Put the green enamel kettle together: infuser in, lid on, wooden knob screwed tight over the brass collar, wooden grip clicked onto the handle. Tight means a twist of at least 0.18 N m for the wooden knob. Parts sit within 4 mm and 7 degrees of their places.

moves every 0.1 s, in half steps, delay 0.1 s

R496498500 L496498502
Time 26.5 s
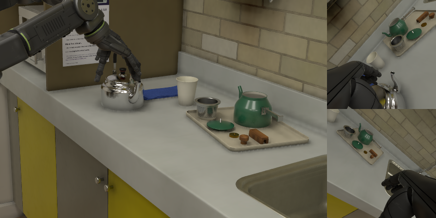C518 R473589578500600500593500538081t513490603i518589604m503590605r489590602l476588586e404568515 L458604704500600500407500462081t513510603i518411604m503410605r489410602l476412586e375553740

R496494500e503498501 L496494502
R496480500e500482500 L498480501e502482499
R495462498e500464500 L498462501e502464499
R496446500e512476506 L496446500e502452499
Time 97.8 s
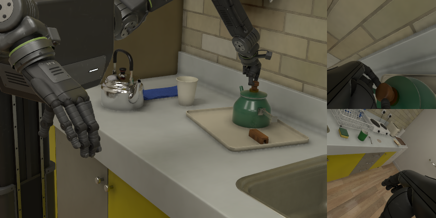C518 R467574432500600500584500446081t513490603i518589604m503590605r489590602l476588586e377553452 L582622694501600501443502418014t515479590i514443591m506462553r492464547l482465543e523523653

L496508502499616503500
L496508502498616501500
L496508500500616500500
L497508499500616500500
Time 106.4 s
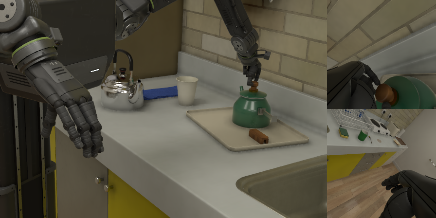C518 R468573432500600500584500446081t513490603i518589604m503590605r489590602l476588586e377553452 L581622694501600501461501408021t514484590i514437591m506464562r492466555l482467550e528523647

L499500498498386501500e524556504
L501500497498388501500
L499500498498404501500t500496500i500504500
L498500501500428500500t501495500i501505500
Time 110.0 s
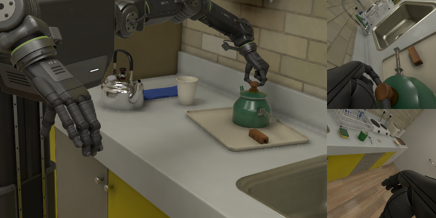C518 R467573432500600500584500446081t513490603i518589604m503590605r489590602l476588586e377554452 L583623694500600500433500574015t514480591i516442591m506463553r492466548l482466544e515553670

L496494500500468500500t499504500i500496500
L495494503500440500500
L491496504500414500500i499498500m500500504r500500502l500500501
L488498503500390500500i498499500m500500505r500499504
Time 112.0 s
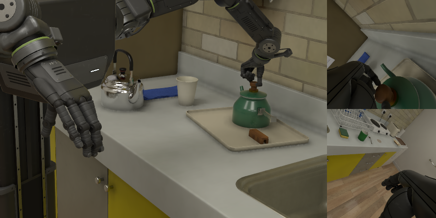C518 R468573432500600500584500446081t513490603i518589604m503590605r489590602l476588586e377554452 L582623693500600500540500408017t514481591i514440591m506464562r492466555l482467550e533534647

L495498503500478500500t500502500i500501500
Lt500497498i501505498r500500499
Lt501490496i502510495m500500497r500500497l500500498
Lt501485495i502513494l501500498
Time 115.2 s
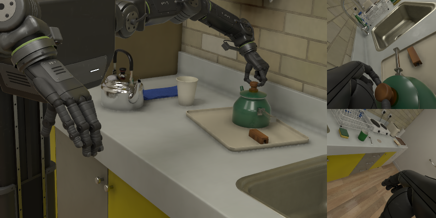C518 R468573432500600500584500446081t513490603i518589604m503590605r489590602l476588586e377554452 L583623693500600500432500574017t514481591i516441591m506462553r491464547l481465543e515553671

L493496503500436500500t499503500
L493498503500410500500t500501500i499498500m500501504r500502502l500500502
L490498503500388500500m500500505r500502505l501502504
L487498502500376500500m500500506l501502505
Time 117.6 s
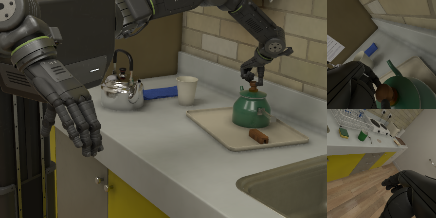C518 R468573432500600500584500446081t513490603i518589604m503590605r489590602l476588586e377553452 L581623693500600500553500415014t514480590i515444591m505464560r491467554l482467549e534539647

L498504501t502479490i504518489m500500497r500500498l501500498
L498508501t503477489i505520488r500500498
L498512501500510500500t503474487i505523486m500500497r500500498l500500498
L497514504500526500500r500500498l500500498
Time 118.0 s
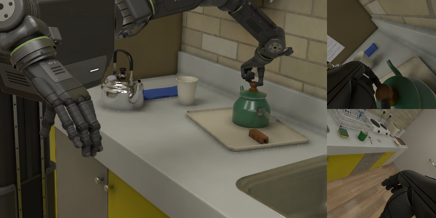C518 R467573432500600500584500446081t513490603i518589604m503590605r489590602l476588586e377553452 L581623693500600500552500415013t514480591i514444591m505464557r492467551l483467547e534539647

L497514504500540500500m500500497r500500498
L497514504501546502500r500499498l500499498
L499514503499546503500
L500514504499548503500m500499499
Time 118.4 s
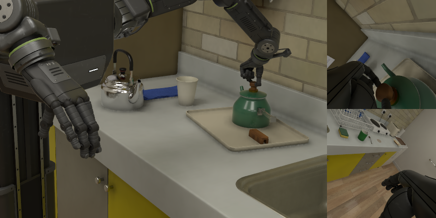C518 R467574432500600500584500446081t513490603i518589604m503590605r489590602l476588586e377553452 L581623693500600501528501404013t515479591i514443591m505464554r492466549l482467544e532533648

L500514504498548501500
L499514503498548501500m500499499r500499499l500499499
L499514503498548501500
L500514504500548500500
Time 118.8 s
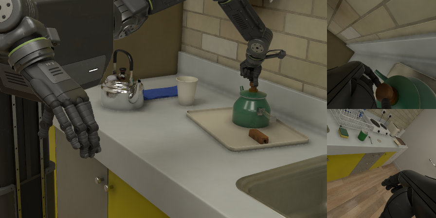C518 R467574432500600500584500446081t513490603i518589604m503590605r489590602l476588586e377553452 L581623694500600500503500400014t515479591i514443591m505462553r492465548l482466543e530530648

L500516504500548500500
L499514503498548501500
L499514503499548503500r500499499l500499500
L499516503499548503500
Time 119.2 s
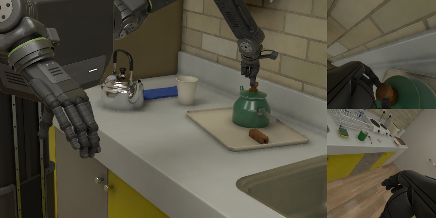C518 R467574431500600500584500446081t513490603i518589604m503590605r489590602l476588586e377553452 L581623694501600500474501404014t515479591i514443591m505462553r492465548l482465543e528526649

L501516502500550500500
L501516502498550501500
L501514502498548501500
L501514502499548503500
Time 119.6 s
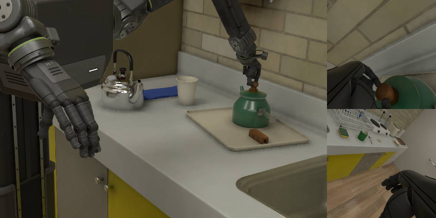C518 R467574432500600500584500446081t513490603i518589604m503590605r489590602l476588586e377553452 L581623694501600501443501418014t516479591i514443591m505462553r492464547l481464543e527523649

L501516502499548503500
L501516502498550501500
L501516502498544501500
L501514502498532501500
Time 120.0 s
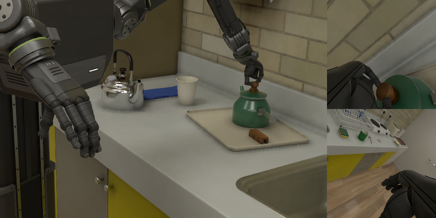C518 R467573432500600500584500446081t513490603i518589604m503590605r489590602l476588586e377553452 L581623694501600500425501434014t517479591i514443591m505462553r492464547l481464543e522523655

L500514500501524502500
L503502501500496500500
hold
hold
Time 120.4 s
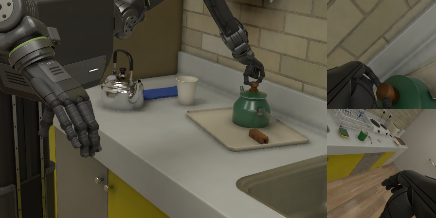C518 R467573432500600500584500446081t513490603i518589604m503590605r489590602l476588586e377553452 L582623694501600500420501440013t516479591i514443591m505462553r492464547l481464543e518524659

L501504502
hold
hold
L501512502
L501516502500502500500
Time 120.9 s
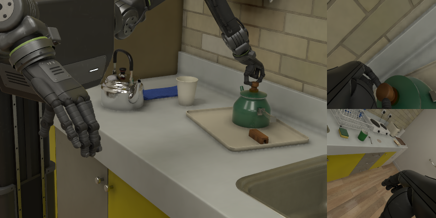C518 R467573432500600500584500446081t513490603i518589604m503590605r489590602l476588586e377553452 L582623694501600500421501438013t515479591i514443592m505462553r492464547l481464543e519524658

L501516502500512500500
L502516504498524501500
L502516504498530501500
L501516502498532501500
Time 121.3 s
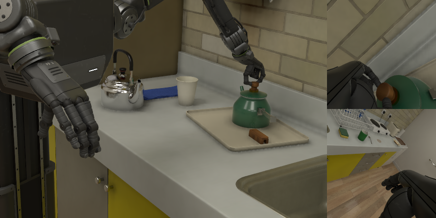C518 R467573432500600500584500446081t513490603i518589604m503590605r489590602l476588586e377553452 L582623694501600500416501445014t517479591i514443591m505462553r492464547l481464543e518525660

L501518502501526502500
L501518502501520502500
L502502504500500500500
hold
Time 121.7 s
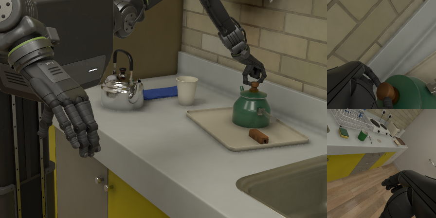C518 R467573432500600500584500446081t513490603i518589604m503590605r489590602l476588586e377553452 L582623695501600501410501457014t518479591i514443591m505462553r492464547l481464543e515526663

L504504503
L501504502
hold
Lt501475487
L501504502500496500500t500487495i502512495
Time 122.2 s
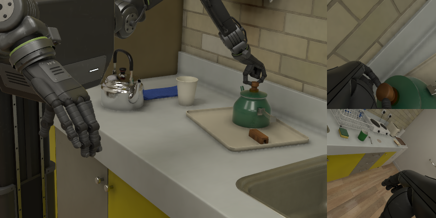C518 R467573432500600500584500446081t513490603i518589604m503590605r489590602l476588586e377553452 L582623695501600500411501454013t515479591i514443592m505462553r492464547l481464543e515525663

L499502503500490500500t500501500i500501500
L499502503500488500500i500499500
Lt500502500i500498500
Lt500502500i500497500
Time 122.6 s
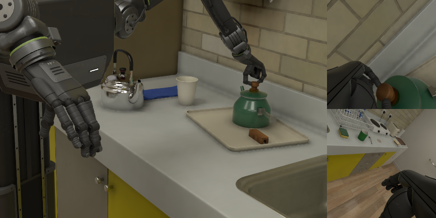C518 R467573432500600500584500446081t513490603i518589604m503590605r489590602l476588586e377553452 L582623695501600500413501450015t515480591i514443592m505462553r492464547l481464543e516525662

Li500499500
L498486496t499506500i499494500m500500501r500501501l500501501
L497464490t498510500i499491500m500501505r500502503l500500502
L492456466500502500500t497507499m500502506r500501505l500501503
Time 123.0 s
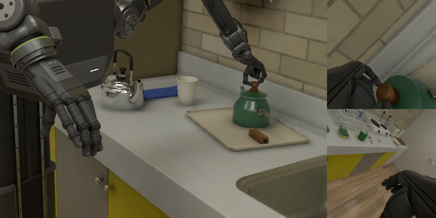C518 R467573432500600500584500446081t513490603i518589604m503590605r489590602l476588586e377553452 L582623695501600500414501449019t515483591i514440592m505462553r492465547l481465543e516524662

L487466431500506500500t499503499m500501506r500501504l501502505
L482484402498510501500m500500505l501501503
L480496390498510501500r500500502
L480506385498510501500t500499500r500500502l500500501
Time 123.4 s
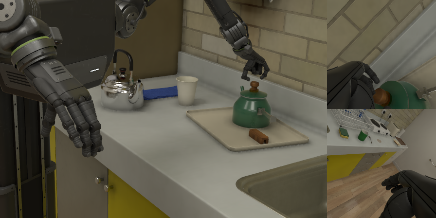C518 R467573432500600500584500446081t513490603i518589604m503590605r489590602l476588586e377553452 L581617684501600501413501451029t513490591i513432592m505464560r492466552l482467548e512517660

L482512384498512501500e489500510
Re500500500 L483530391498512501500r500500502l500500501
L483552401499512503500l500500501
L487574422498512501500
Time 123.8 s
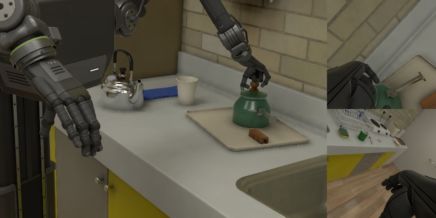C518 R467573432500600500584500446081t513490603i518589604m503590605r489590602l476588586e376552452 L578619664501600500410501457028t513489591i513432592m505464562r492466554l482467549e509518663

L490590443498512501500m500500501l500501501
L493590463498510501500
L495576476
L496550487500504500500
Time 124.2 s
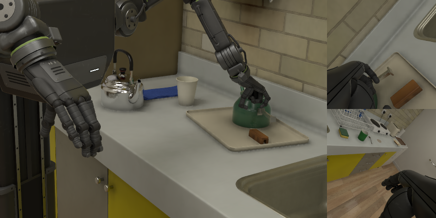C518 R467573432500600500584500446081t513490603i518589604m503590605r489590602l476588586e376553452 L576635652499600500407499464028t513489591i513432592m505464563r492466555l482467550e513535669

hold
hold
hold
hold
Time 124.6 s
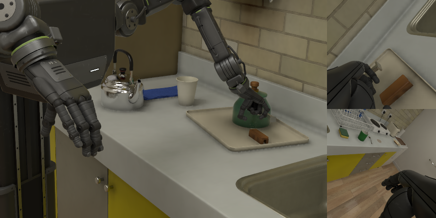C518 R467573432500600500584500446081t513490603i518589604m503590605r489590602l476588586e376553452 L576640650499600500406499465028t513489591i513432592m505464563r492466555l482467550e514538669

L498502501
L501518502499500498500
L503534501
L508536503
